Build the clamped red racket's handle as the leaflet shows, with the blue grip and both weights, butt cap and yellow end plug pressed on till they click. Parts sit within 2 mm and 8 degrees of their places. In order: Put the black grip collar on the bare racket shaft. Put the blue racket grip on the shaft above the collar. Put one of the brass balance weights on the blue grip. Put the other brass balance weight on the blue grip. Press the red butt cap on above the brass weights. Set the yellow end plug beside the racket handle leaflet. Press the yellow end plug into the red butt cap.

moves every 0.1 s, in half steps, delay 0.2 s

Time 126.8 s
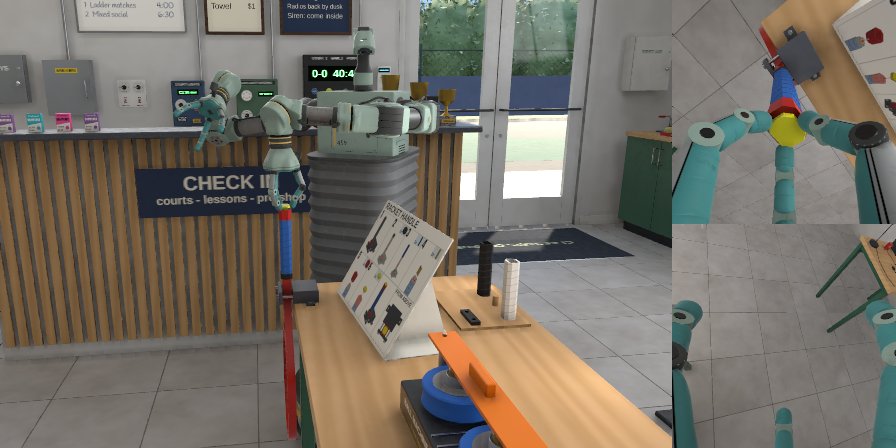C514 R393538698473559424408507538142t500418647i571541647m429541647e391546795 L464580622503600499600498506028t500523647i519490646m481490646e533525630

Li504498500
Li505497501m498499500
Li505497501
L504490500500500502500i502498501m499499501
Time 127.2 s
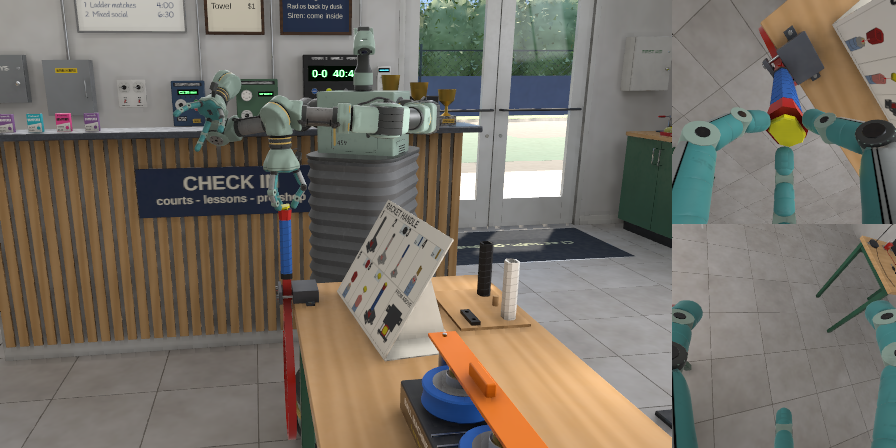C514 R393538698473559424408507538142t500418647i571541647m429541647e391546795 L464581622503600499600497506035t500527646i521489646m478488646e533526630

L508478500500500504500i501499500
L510470498500500506500m499499500
Lt500501501
hold
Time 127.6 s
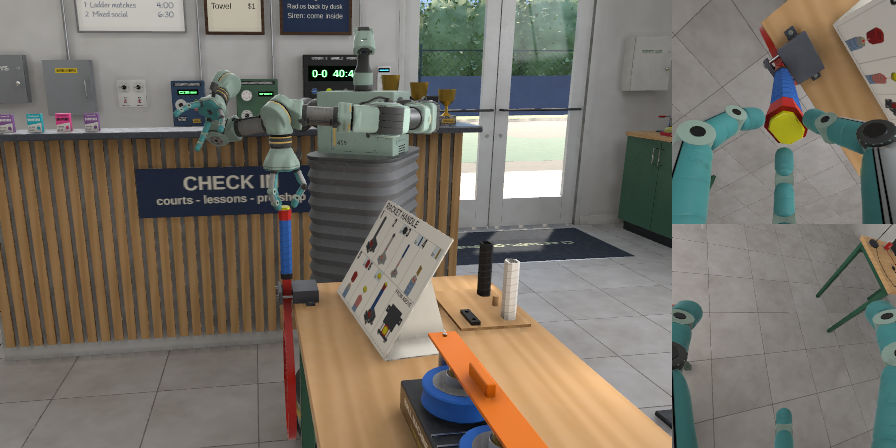C514 R393538698473559424408507538142t500418647i571541647m429541647e391546795 L464579622502600499600498506039t500527646i524486647m477487647e534525630

hold
hold
hold
hold
hold
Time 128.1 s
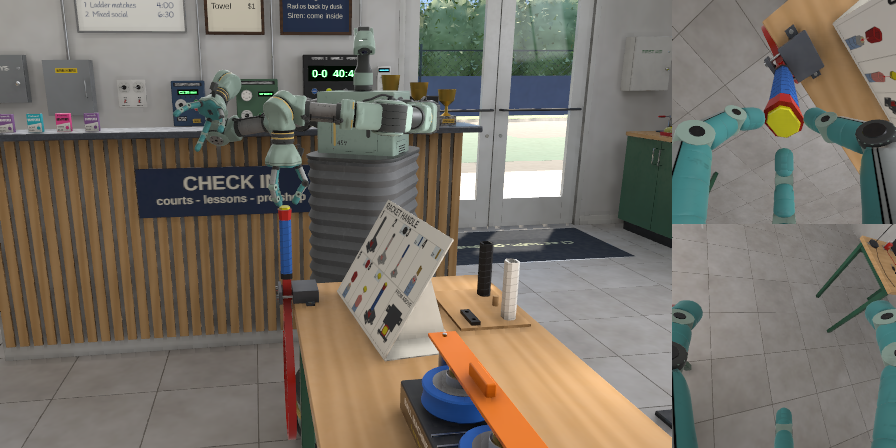C514 R393538698473559424408507538142t500418647i571541647m429541647e391547795 L465577622500600499600500506040t500528647i524486646m476486646e535524629

hold
L506496502
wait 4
Lt500494499i496502500m504502500
hold
Lt500495500i496502500
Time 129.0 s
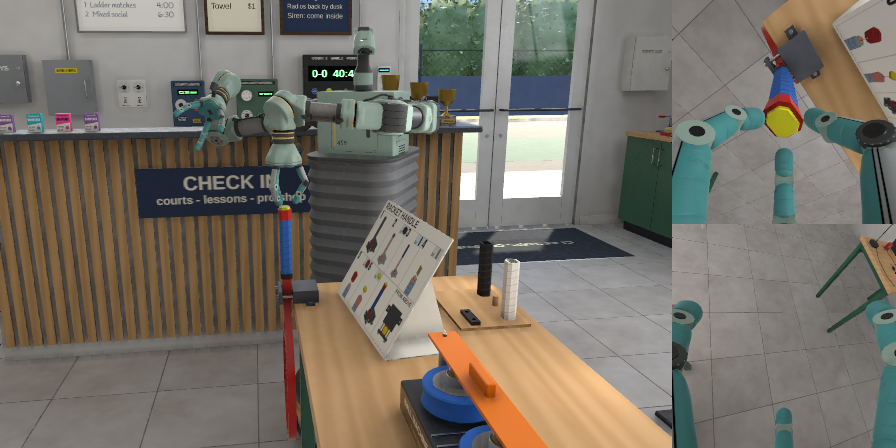C514 R393538698473559424408507538142t500418647i571541647m429541647e391547795 L465577622500600499600500506040t500528647i524486646m476486646e536524629

Lt500496500i496502500m504502500
Lt500496500i496502500m504502500
Lt500495500i496502500m504502500
Lt500496500i496502500m504502500
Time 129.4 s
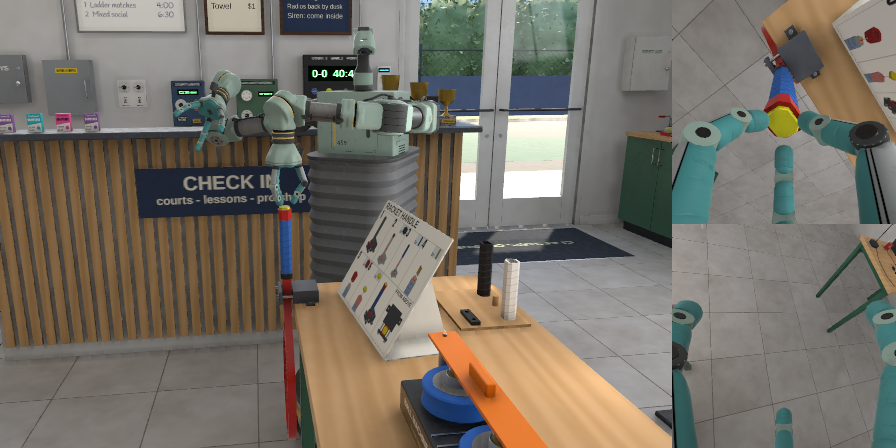C514 R393538698473559424408507538142t500418647i571541647m429541647e391546795 L465577622500600499600500506029t500522646i520489646m480488646e536524629

Lt500496500i496502500m504502500
Lt500496500i496502500m504502500
Lt500496500i496502500m504503500
Lt500496500i496502500m504503500
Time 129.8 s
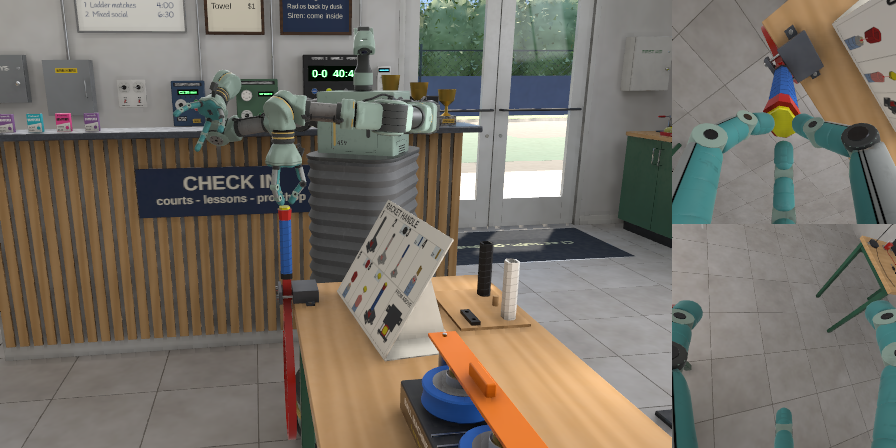C514 R393538698473559424408507538142t500418647i571541647m429541647e391546795 L465577622500600499600500506019t500516646i515491646m485491646e536524629

Lt500496500i496503500m504503500
Lt500496500i496503500m504502500
Lt500496500i496503500m504502500
Lt500496500i495502500m505502500
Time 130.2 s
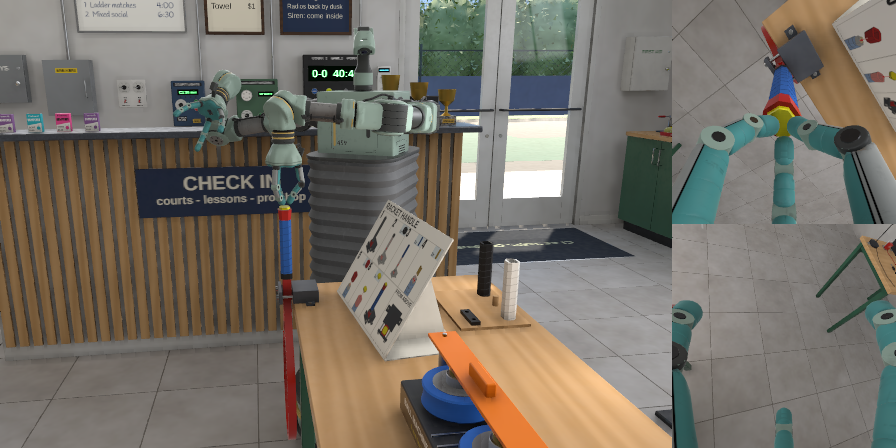C514 R393538698473559424408507538142t500418647i571541647m429541647e391546795 L465577622500600499600500506010t500512646i512493647m488494647e536524629

Lt500496500i495502500m505503500
L504502502t500499500i498501499m502501499
L502510502t500495498i494504497m506504497
L502516502m506504496
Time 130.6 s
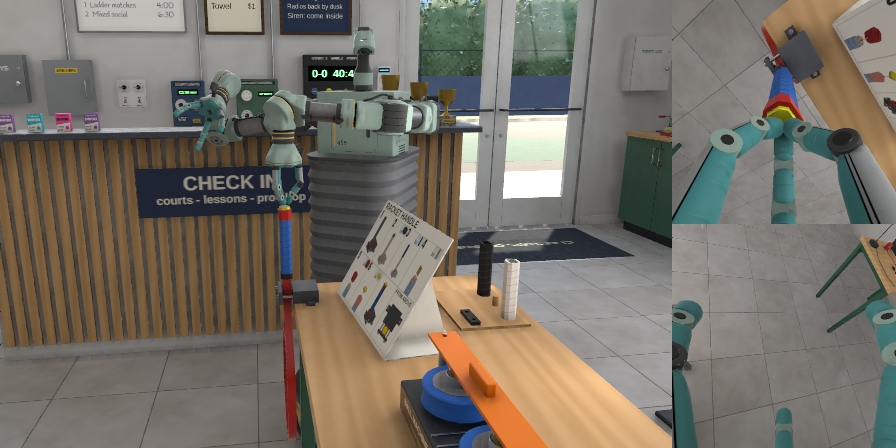C514 R393538698473559424408507538142t500418647i571541647m429541647e391547795 L465577622500600499600500506000t500508647i507496648m493496648e536524629

L502520500
L502522500
L502528500t500494497i492504496m508504496
L502530500t500490494i487507492m513507492
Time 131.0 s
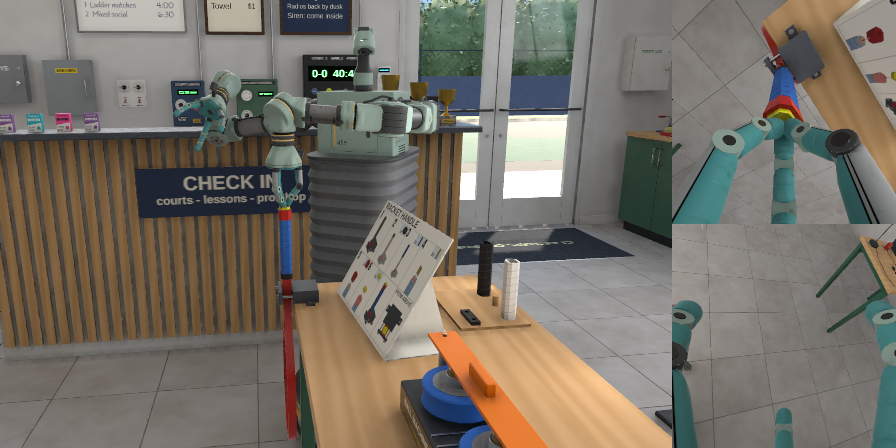C514 R393538698473559424408507538142t500418647i571541647m429541647e391546795 L465578622500600499600500506000t500507647i507497647m493496647e536525629

Lt500488493i485509490m515509490
L502524500
L502516498t500488494
L502510498
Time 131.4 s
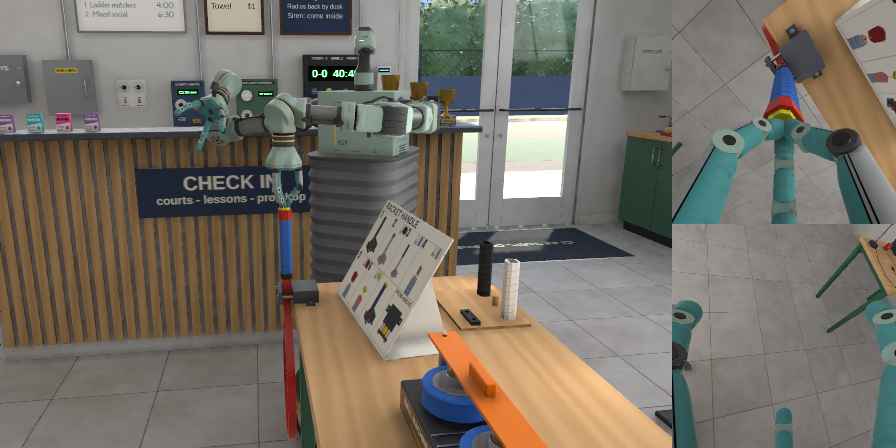C514 R393538699473559424408507538142t500418647i571541647m429541647e391546795 L465579622499600499600501506000t500507646i506497646m494497646e535526629

L504504500
L504502500
hold
hold
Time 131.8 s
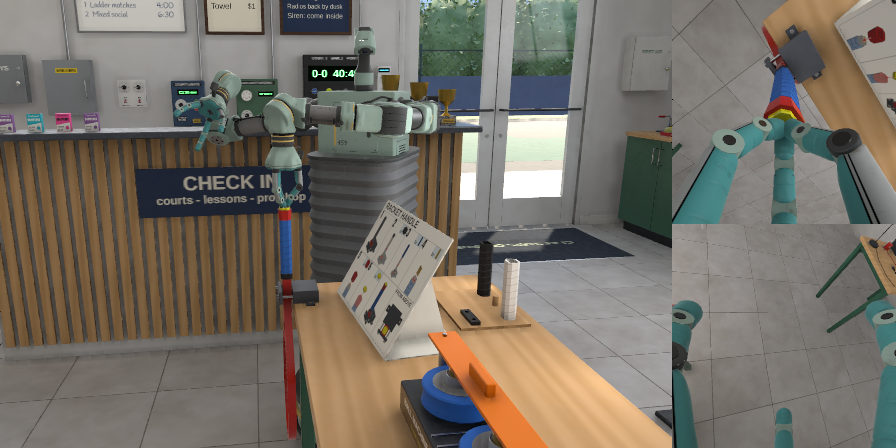C514 R393538698473559424408507538142t500418647i571541647m429541647e391546795 L465579622500600499600500506000t500507646i506497646m494497646e535525629

L504502500
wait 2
L504480500t500491495i488506492m512507492
L504458502t500496497i494503496m506503496
L510436508496500506500t500509500i507496500m493496500
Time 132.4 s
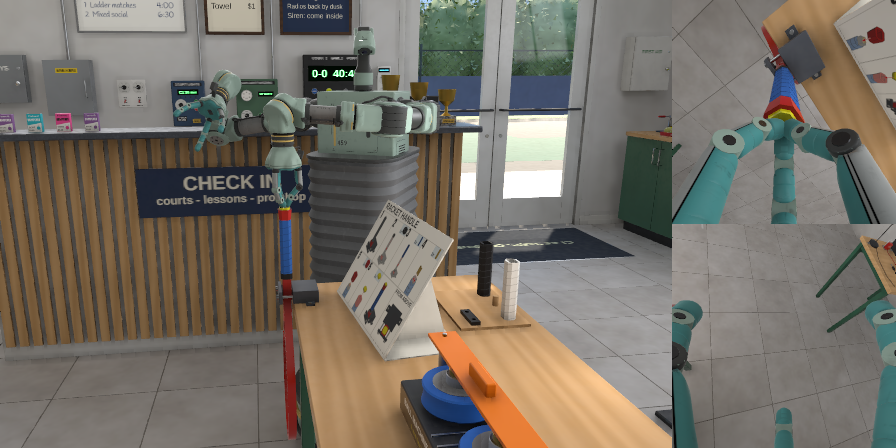C514 R393538698473559424408507538142t500418647i571541647m429541647e391546795 L465579622500600499600500506000t500507646i506497646m494497646e535525629

L520422516492500510500t500521500i518489500m482489500e532460492
L536420530484500518500i519489501m481489501
L546420538480500524500t500515501
L550428540478500528500t500506500i507496500m493496500
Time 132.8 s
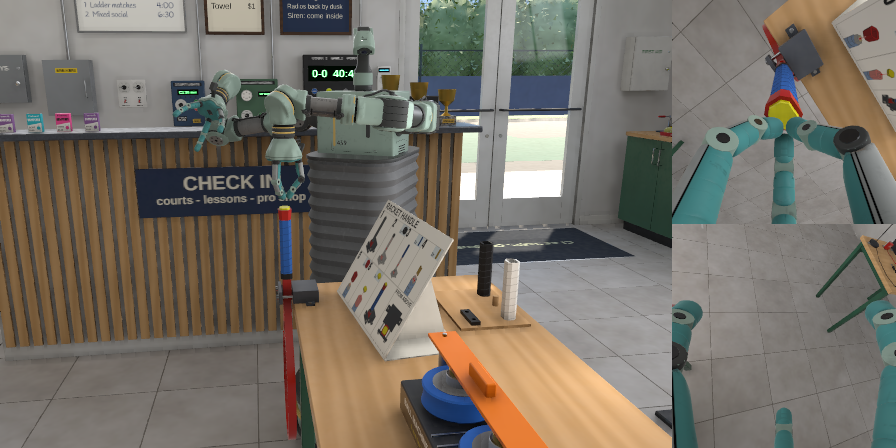C514 R393538698473559424408508538142t500418647i571541647m429541647e391546795 L466572623498600498600502506012t500515646i511494646m489493646e537520629

L546438536480500526500t500503500
L532456526486500518500
L518474516492500510500
hold
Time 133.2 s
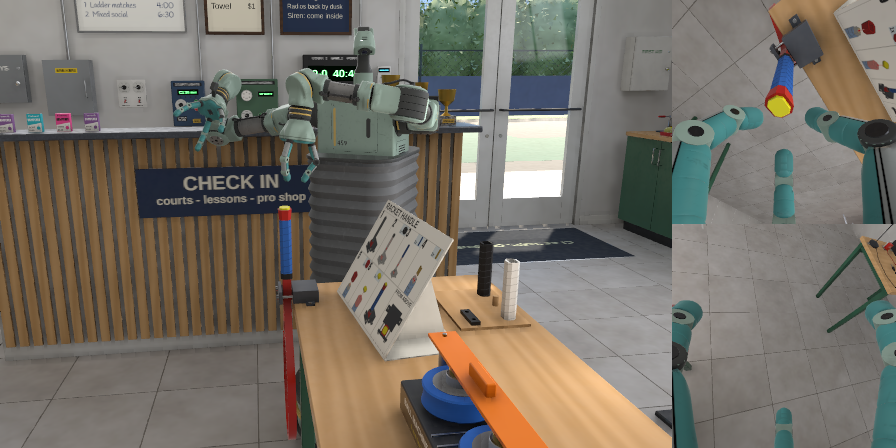C514 R393538698473559424408507538142t500418647i571541647m429541647e391547795 L472561628485598487599515505043t500530647i525485647m475485647e549514626

hold
hold
hold
hold
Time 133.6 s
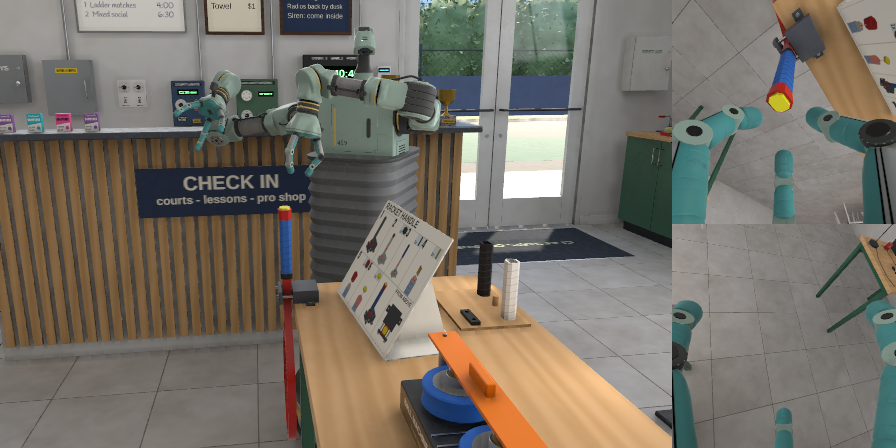C514 R393538698473559424408508538142t500418647i571541647m429541647e391547795 L473558629481597484598520505044t500530647i526485646m474485646e553513625

hold
L504498502
hold
hold
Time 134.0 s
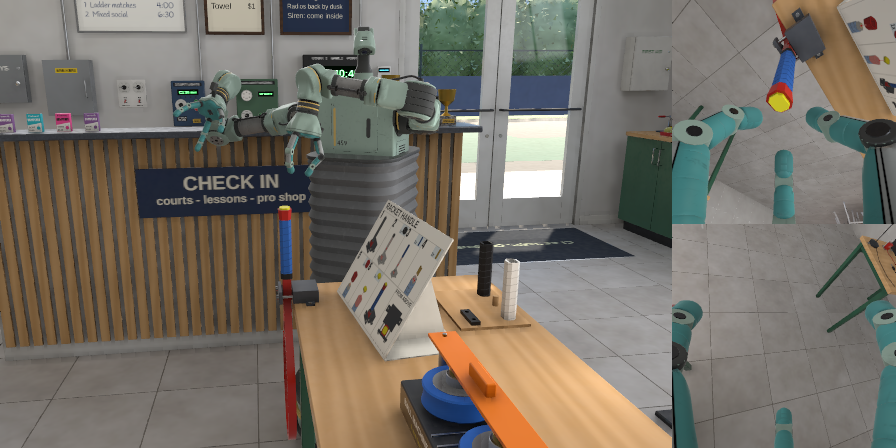C514 R393538698473559424408507538142t500418647i571541647m429541647e391547795 L474558629481597484598520505044t500530647i526485646m474485646e553513625

hold
hold
hold
hold
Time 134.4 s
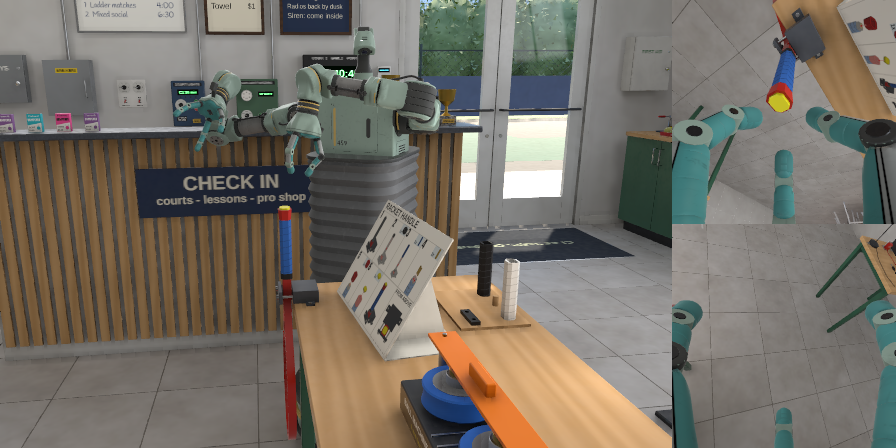C514 R393538698473559424408507538142t500418647i571541647m429541647e391547795 L474558629481597484598520505044t500530647i526485646m474485646e553513625

hold
hold
hold
hold
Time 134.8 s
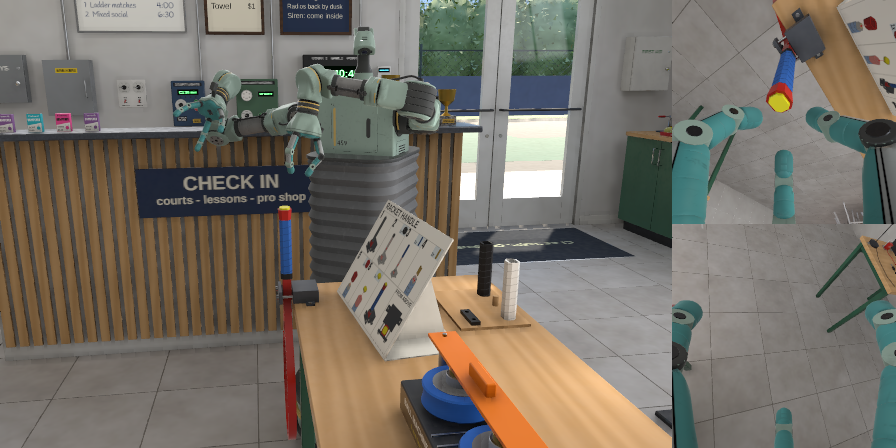C514 R393538698473559424408507538142t500418647i571541647m429541647e391547795 L474558629481597484598520505044t500530647i526485646m474485646e553513625

done
